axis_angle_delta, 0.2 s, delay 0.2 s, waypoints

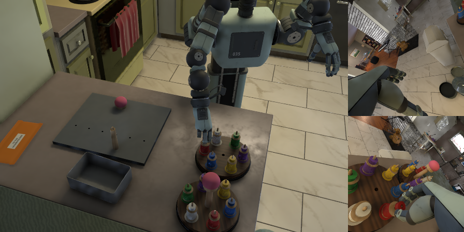R 579 -247 100, -6 5 -100, 100 -2 -6, 15, tips 12 25 105, 20 52 105, 5 53 105, -9 36 48. L 447 167 280, 0 0 -100, -96 -29 0, 81, tips 13 10 103, 18 -89 104, 3 -89 105, -11 -90 102. Base. Camera 1383 -436 910, -75 7 -66, 9 100 0

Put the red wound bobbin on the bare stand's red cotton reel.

right position: 0.0 0.0 -1.5; rotation: -0.48 -0.82 -0.32 0.1; gripper: 0.0; thumb: 0.0 0.2 0.0; index: 0.0 -0.1 0.0; middle: 0.0 -0.1 0.0; ring: 0.0 -0.1 0.1
left position: 0.0 0.1 0.0; rotation: 0.23 -0.22 -0.95 0.3
base: 0.0 0.0 0.0
